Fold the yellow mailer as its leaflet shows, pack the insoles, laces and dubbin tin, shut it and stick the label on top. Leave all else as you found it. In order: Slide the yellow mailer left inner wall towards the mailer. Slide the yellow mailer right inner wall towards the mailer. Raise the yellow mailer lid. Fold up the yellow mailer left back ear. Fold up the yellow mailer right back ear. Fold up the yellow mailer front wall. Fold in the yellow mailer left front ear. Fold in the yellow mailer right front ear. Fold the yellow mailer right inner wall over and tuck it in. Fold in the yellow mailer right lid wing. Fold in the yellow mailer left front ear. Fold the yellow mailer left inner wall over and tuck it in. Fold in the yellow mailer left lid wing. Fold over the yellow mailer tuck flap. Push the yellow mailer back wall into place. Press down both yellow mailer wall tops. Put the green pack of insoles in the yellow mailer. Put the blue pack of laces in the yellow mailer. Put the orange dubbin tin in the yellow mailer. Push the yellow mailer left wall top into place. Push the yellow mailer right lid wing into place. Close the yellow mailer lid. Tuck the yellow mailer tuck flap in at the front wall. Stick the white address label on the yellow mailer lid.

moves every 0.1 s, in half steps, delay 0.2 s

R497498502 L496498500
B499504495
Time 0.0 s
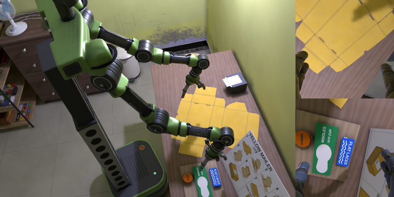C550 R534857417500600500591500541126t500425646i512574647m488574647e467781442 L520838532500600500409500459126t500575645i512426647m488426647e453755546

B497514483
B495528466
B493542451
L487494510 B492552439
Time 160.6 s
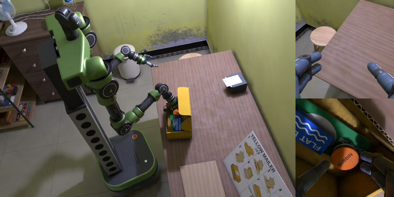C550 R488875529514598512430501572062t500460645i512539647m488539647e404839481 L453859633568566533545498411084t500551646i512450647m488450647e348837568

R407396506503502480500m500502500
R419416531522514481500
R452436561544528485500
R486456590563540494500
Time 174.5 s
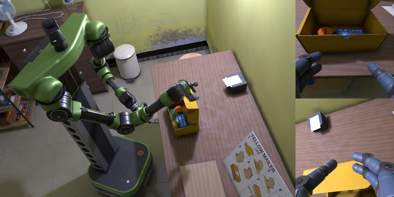C550 R520813508550584523509522403026t500478645i512521646m488521647e419811462 L455872516582557502503500400083t500551645i512450647m488450647e358820599

R501500490 B526467560
B526467559
B522472551
B515481536
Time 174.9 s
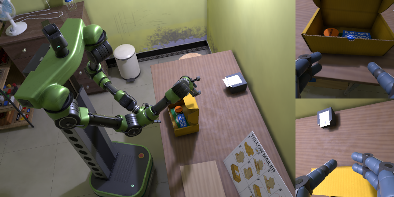C550 R524814517545584532524523406026t500478645i512521646m488521647e431811458 L458872516580557516519501402083t500551645i512450647m488450647e349820583

B507492517
hold
hold
hold
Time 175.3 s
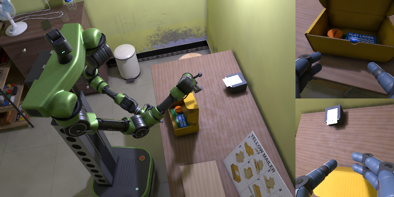C550 R525814523543584534530522407026t500478645i512521646m488521647e436811457 L459873517579558521525500403083t500551645i512450647m488450647e346820576

hold
hold
hold
hold
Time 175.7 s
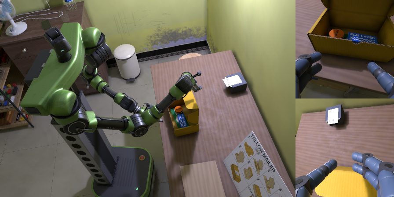C550 R525814523543584534530522407026t500478645i512521646m488521647e436811457 L459873517579558521525500403083t500551645i512450647m488450647e346820576

hold
R511512503492496490500 L512520500
R522530506489492484500 L529538502
R520556507490496483500 L544544505
